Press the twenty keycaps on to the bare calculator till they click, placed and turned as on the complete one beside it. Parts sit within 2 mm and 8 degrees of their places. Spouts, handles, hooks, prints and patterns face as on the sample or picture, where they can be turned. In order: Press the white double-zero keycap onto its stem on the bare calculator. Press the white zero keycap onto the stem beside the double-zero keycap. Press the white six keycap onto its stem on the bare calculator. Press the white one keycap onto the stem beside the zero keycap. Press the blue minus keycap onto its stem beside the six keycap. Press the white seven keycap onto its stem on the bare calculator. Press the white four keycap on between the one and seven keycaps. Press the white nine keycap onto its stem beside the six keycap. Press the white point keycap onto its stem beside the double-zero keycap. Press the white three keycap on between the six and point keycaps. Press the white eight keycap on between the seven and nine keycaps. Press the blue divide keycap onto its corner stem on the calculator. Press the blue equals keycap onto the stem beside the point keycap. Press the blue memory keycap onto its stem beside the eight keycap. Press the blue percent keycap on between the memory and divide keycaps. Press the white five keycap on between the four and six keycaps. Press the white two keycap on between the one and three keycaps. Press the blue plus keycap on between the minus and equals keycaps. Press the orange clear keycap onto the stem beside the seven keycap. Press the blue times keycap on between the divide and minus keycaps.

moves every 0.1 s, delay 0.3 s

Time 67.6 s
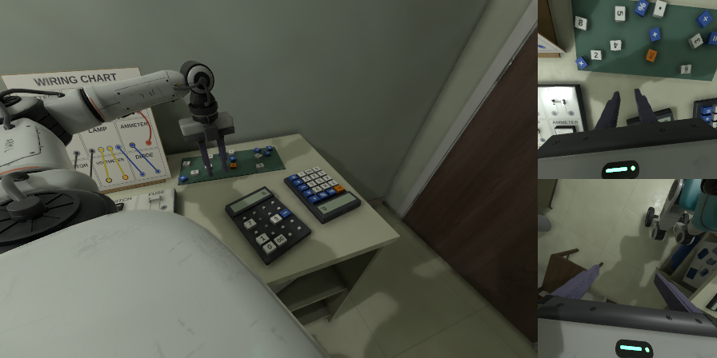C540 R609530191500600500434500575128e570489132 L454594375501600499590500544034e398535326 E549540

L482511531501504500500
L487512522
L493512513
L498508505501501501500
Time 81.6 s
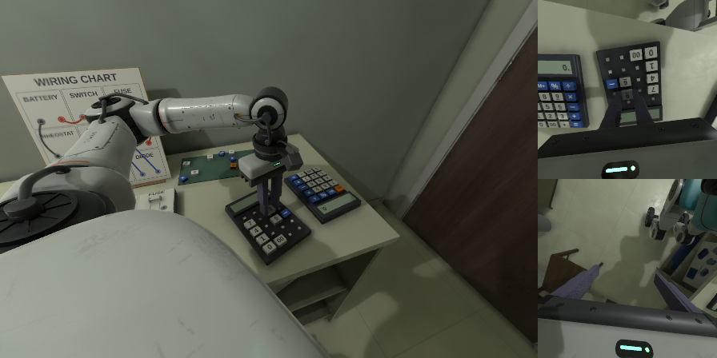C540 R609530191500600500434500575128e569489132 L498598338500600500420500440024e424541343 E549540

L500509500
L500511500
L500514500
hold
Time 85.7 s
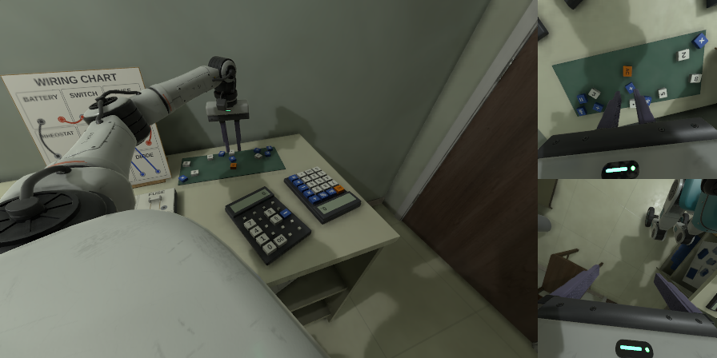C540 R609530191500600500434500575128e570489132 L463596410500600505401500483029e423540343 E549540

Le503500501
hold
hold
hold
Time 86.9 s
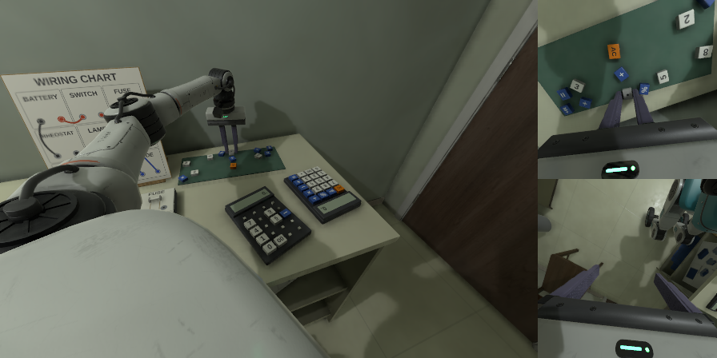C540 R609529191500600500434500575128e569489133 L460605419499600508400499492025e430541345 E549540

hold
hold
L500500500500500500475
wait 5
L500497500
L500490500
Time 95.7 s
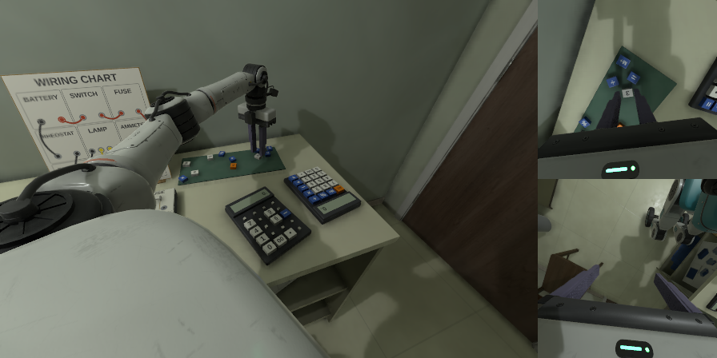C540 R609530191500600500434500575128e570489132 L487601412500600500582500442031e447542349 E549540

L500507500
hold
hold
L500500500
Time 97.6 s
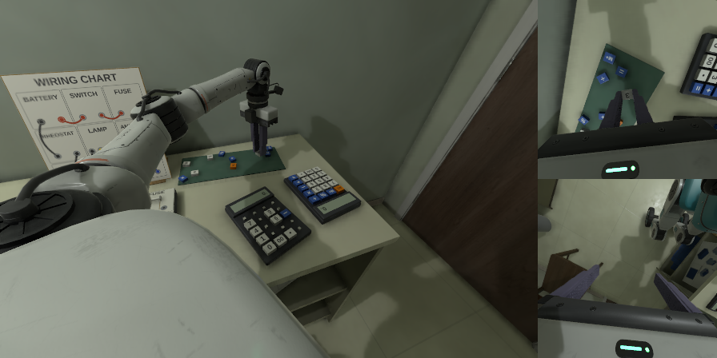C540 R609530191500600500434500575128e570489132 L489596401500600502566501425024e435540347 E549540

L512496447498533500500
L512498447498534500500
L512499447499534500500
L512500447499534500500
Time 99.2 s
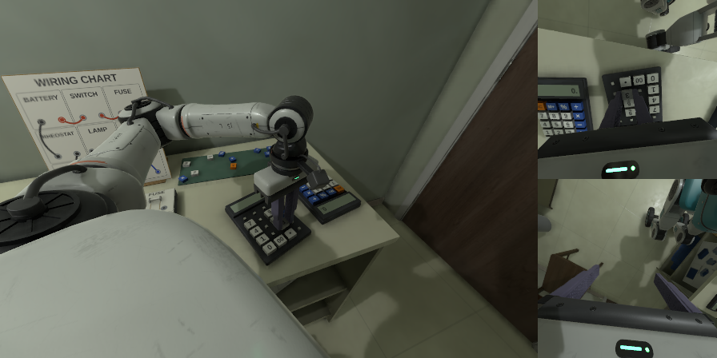C540 R609530191500600500434500575128e570489132 L506599326500600500420500440024e435543347 E549540

L500505500
L500507500
L500507500
L500509500
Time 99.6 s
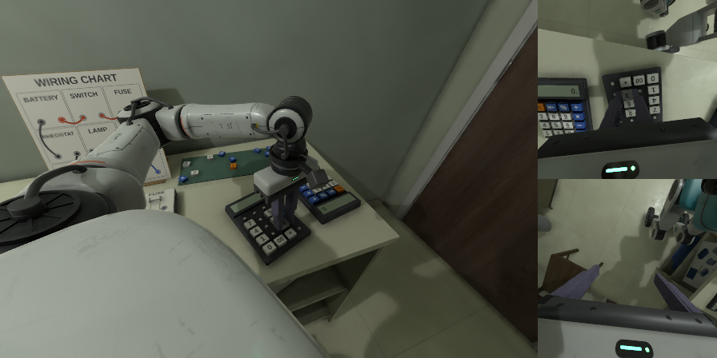C540 R609530191500600500434500575128e570489132 L506599326500600500420500440024e435543346 E549540

L500511500
L500513500
L500513500
L500508500
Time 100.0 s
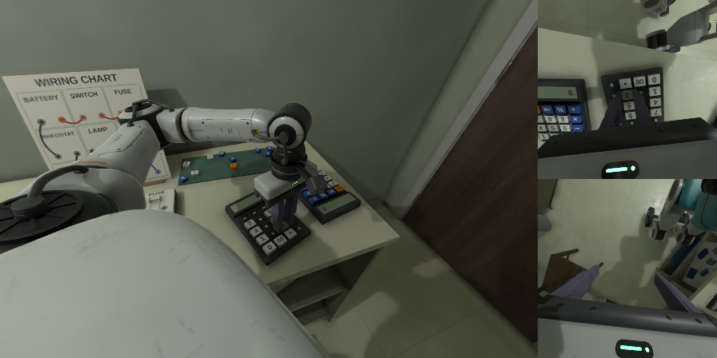C540 R609530191500600500434500575128e570489133 L506602327500600500420500440024e434544347 E549540

L500503500500500500500
L500501500
hold
hold
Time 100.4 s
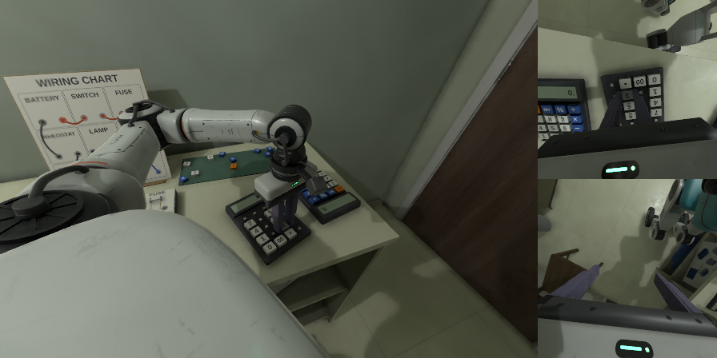C540 R609530191500600500434500575128e570489133 L506602327500600500420500440024e435544347 E549540

hold
L500501500500500500510
L500501500500500500506
hold
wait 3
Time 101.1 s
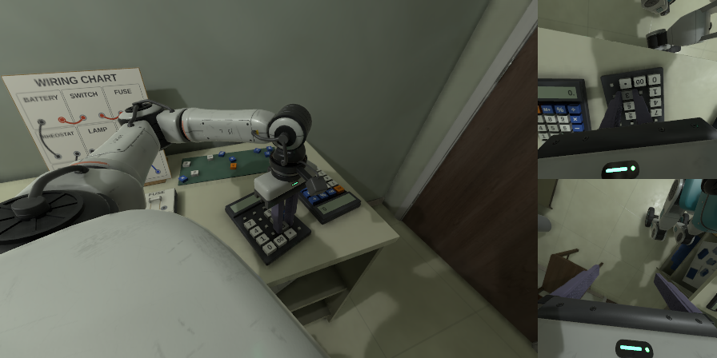C540 R609530191500600500434500575128e570489132 L506602327500600500420500440024e434544346 E549540

hold
hold
L500497500
L500492500
L496487504500498500500
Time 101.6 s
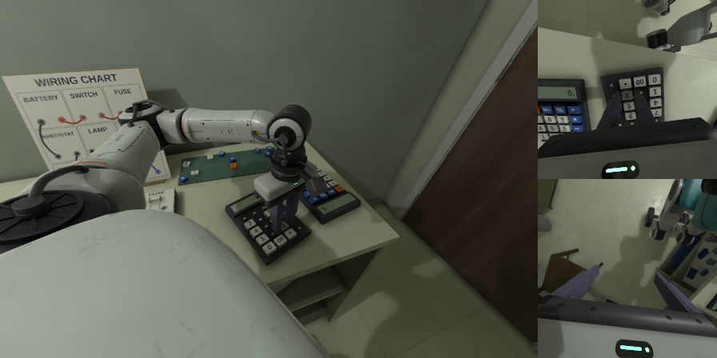C540 R609530191500600500434500575128e570489132 L506602327500600500420500440030e434544346 E549540

L488485511500496500500
L478487519501493501500
L468490527502489502500
L462492532502487502500
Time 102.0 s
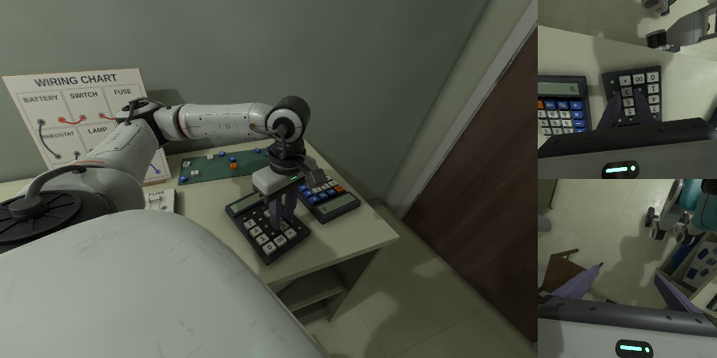C540 R609530191500600500434500575128e569489132 L505598328500600500421500438030e434543346 E549540

L460494534501487502500
L459496535501487502500
L459498535502486502500
L459499534502486502500
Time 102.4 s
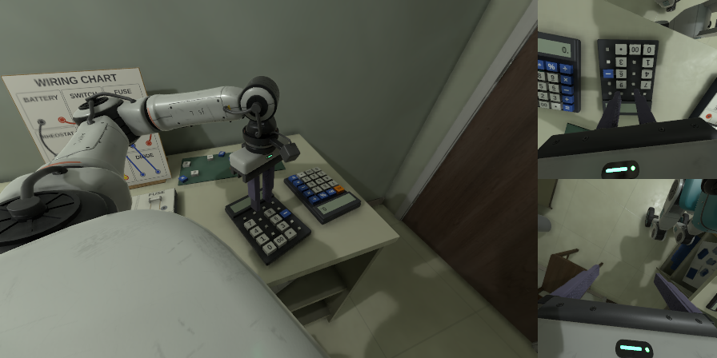C540 R609530191500600500434500575128e570489132 L490594340498600502433500426030e420540341 E549540

L459499534502487502500
L459500535502487503500
L459501535501486503500e488498490
L459502535501486503500e490501492
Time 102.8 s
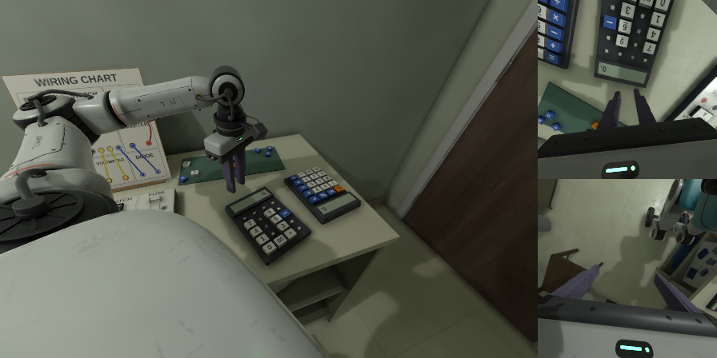C540 R609530191500600500434500575128e570489132 L469592358494600503452500412030e403536330 E549540

L460502535502487503500
L460503534501487503500
L459504534501487502500
L460505535501487502500
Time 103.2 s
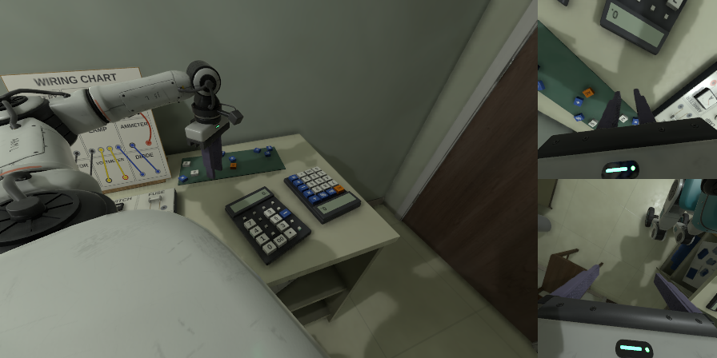C540 R609530191500600500434500575128e570489132 L453593371490599503470500405030e399535327 E549540

L460506535501486503500
L463508532501487503500
L468510529501489503500
L476511523501492502500
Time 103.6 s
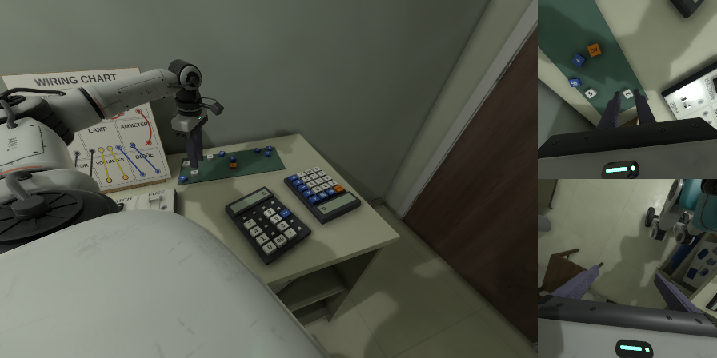C540 R609530191500600500434500575128e570489133 L435595387487599500490499401030e399535326 E549540

L485511514501496501500
L493508507502498501500
L498504503501499501500
hold
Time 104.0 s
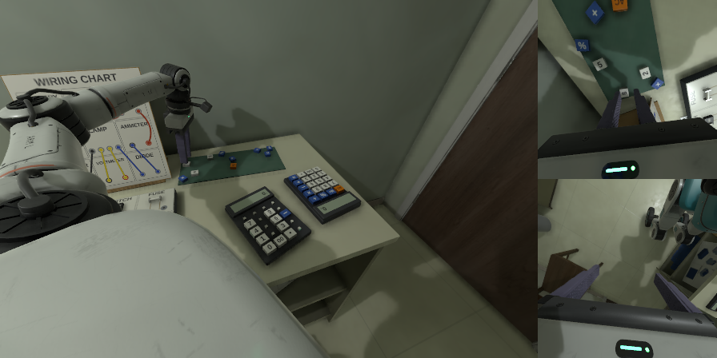C540 R609530191500600500434500575128e570489132 L421599398484599498505499400030e402536330 E549540

hold
hold
L500505500
L500509500500501500500
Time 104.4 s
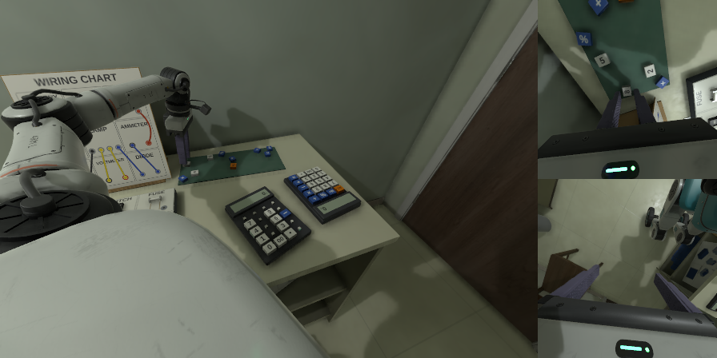C540 R609530191500600500434500575128e569489132 L420601399483599499507500400030e403536330 E549540

L500509500
L501507500
L501504500
hold
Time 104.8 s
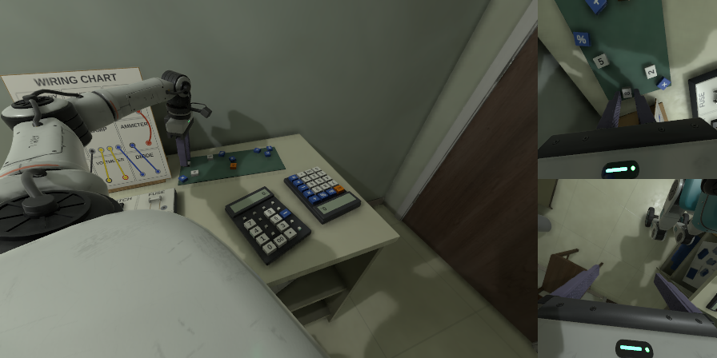C540 R609530191500600500434500575128e570489132 L420603399483599499506500400030e403536330 E549540

hold
L500500500500500500470
hold
hold
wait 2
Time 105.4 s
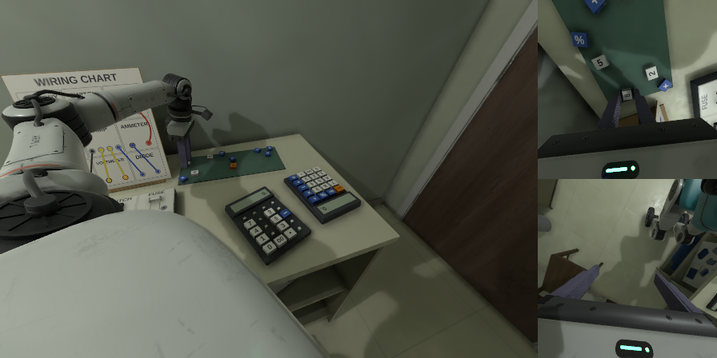C540 R609530191500600500434500575128e570489132 L421605399483599499506500400030e403536330 E549540

hold
L500499500
L500493500
L501487499
L507484493500498500500
L515484486500496500500
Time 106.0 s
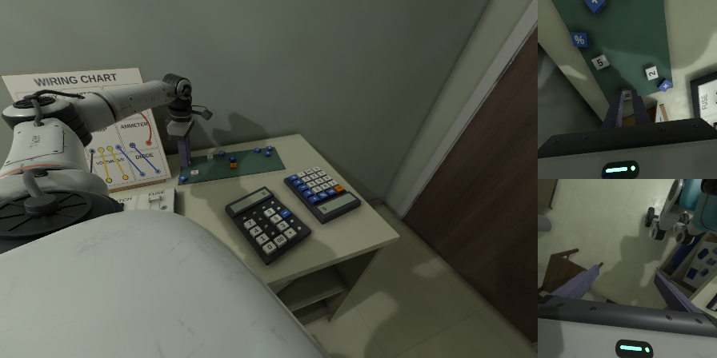C540 R609530191500600500434500575128e570489132 L420605399483599499506500400020e403536330 E549540

L524485478500494500500
L532488470500492500500
L536491466500491500500
L537493464499491500500
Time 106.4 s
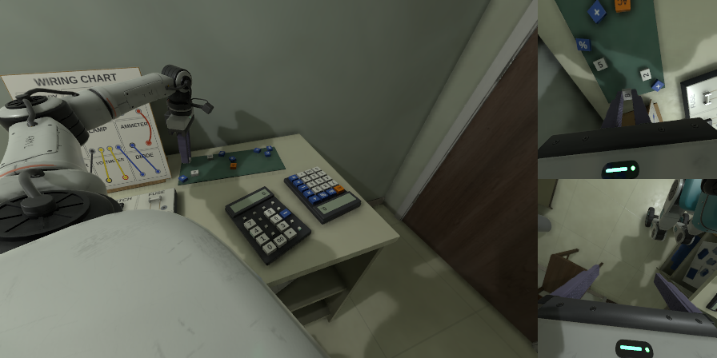C540 R609530191500600500434500575128e570489132 L424598396483599499509500400020e402535329 E549540

L538495464498491499500
L539497464499491499500
L539498464499491500500
L539498464499491500500
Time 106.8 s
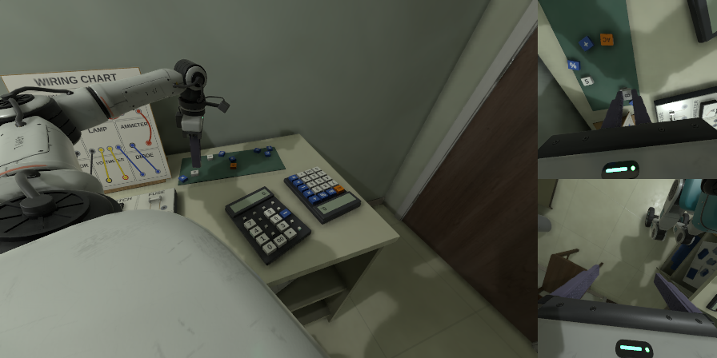C540 R609530191500600500434500575128e570489133 L439594381483598498521501402020e400535328 E549540

L539499464499490499500
L539500464499490499500
L539501464499491499500
Re500500500 L538502464499491500500e522504515
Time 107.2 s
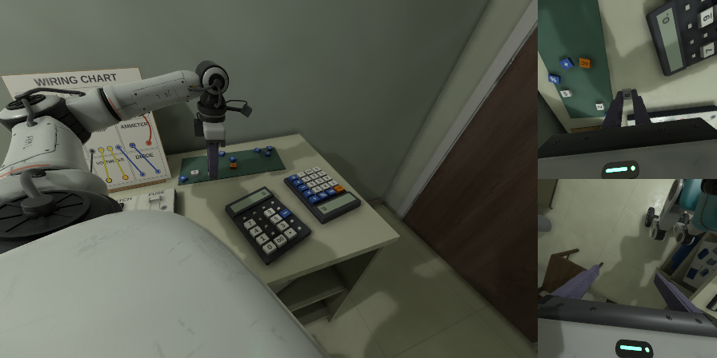C540 R609530191500600500434500575128e570489133 L456592365483598495534501406020e404536331 E549540

L538503464499491500500
L538504465500491499500
L533507468500491499500
L528509474499493500500
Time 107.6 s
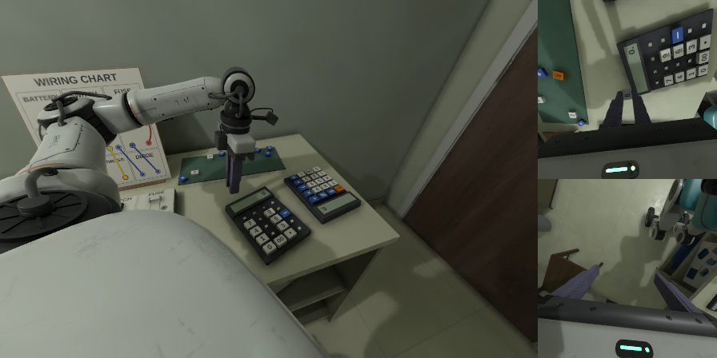C540 R609530191500600500434500575128e570489132 L474593349485599492548501412020e412538337 E549540

L520511483499495500500
L511510490500497499500
L504506495
L501502499
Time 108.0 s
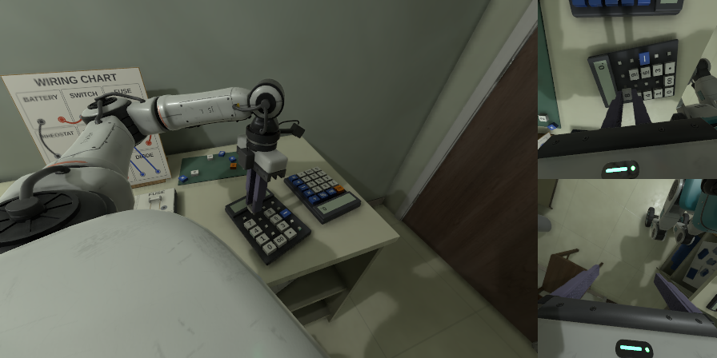C540 R609530191500600500434500575128e569489133 L490596334486598490559501419020e426541344 E549540

hold
hold
L500503500
L499506500
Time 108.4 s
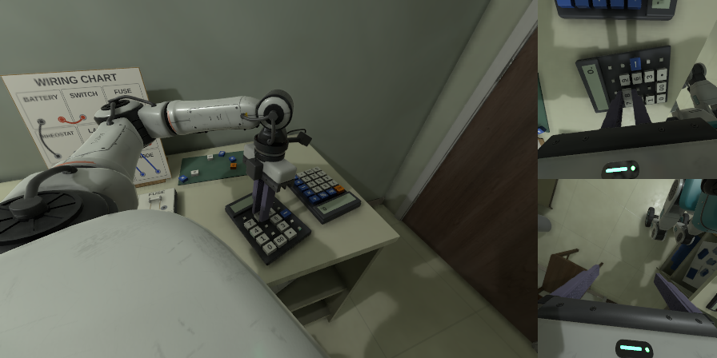C540 R609530191500600500434500575128e570489132 L492598333487599490560500420020e426542344 E549540

L499507500
L500507500
L500509500
L500511500
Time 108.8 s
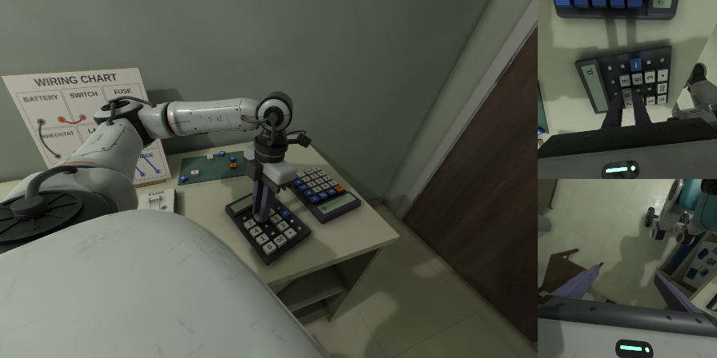C540 R609530191500600500434500575128e569489132 L491600333487599490560500420020e426542344 E549540

L500512500
L500512500
L500508500
L499503500
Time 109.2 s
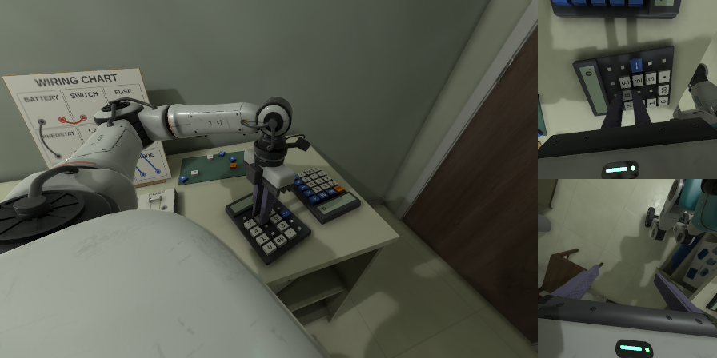C540 R609530191500600500434500575128e570489133 L492602333487599491560500420020e426543344 E549540

L499502500
hold
hold
hold
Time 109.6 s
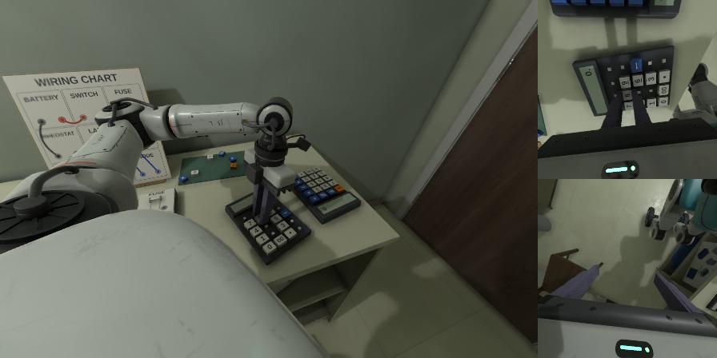C540 R609530191500600500434500575128e570489133 L491602333487599490560500420020e426543344 E549540

L500500500
hold
hold
hold
L500500500500500500515
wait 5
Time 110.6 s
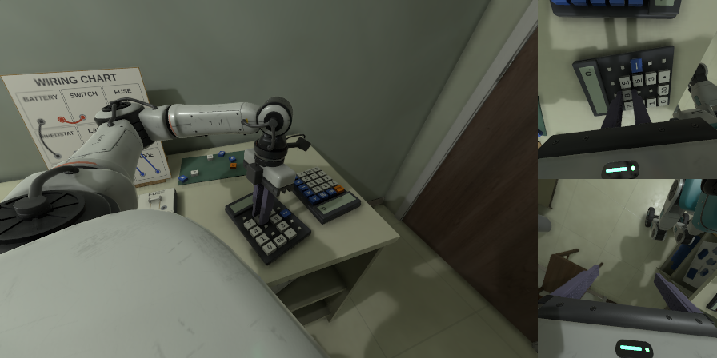C540 R609530191500600500434500575128e569489132 L491602333487599490560500420020e426543344 E549540

L500498500
L500494500
L499489504500499500500
L499485514501497499500
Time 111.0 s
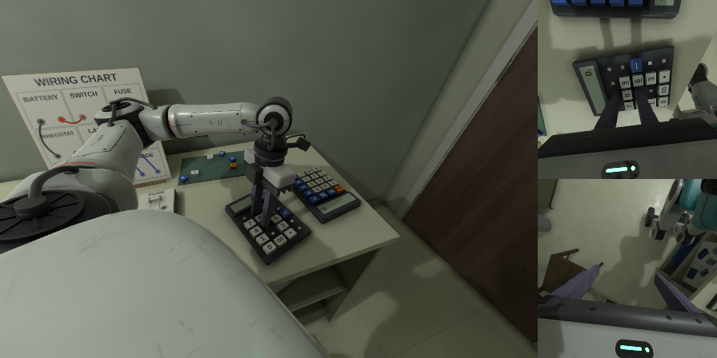C540 R609530191500600500434500575128e569489132 L491602333487599490560500420035e426543344 E549540

L498485527502496498500
L498488540502494497500
L497492549503492496500
L496495553505492496500
